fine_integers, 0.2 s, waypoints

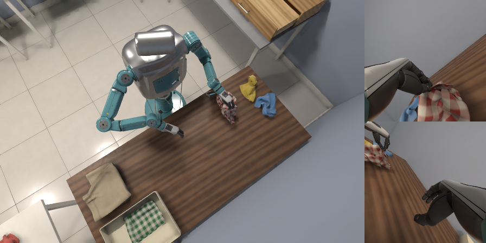R 478 -137 183, 29 19 -94, 78 52 34, 45, tips 15 17 124, 21 76 125, 4 77 125. L 516 297 128, 59 11 -80, -78 -15 -61, 0, tips 12 -40 125, 21 -45 124, 5 -51 126. Base. Camera 752 -287 1487, -24 16 -96, 55 83 0
47818,-13666,18252,13873,25891,4557,4462,1508,1707,12430,2124,7649,12532,410,7690,12543,51618,29744,12795,-19974,16419,-5561,0,1220,-4034,12475,2103,-4543,12397,544,-5108,12644,0,0,0

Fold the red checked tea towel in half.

47789,-13690,18281,13872,25891,4555,4438,1517,1716,12432,2121,7654,12530,413,7650,12536,51849,29710,14002,-19923,16472,-5604,0,1862,-6991,11177,1878,-3088,11650,476,-4082,12040,-11,-23,0
